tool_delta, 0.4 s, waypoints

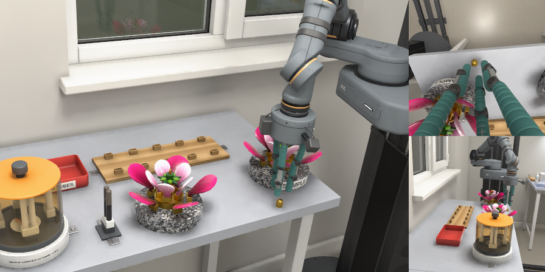R 234 686 1057, -1 100 -1, -41 -1 -91, 27. Base. Camera 746, 3 47 88, 100 -7 0

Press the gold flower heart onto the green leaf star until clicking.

R504497510500501500500
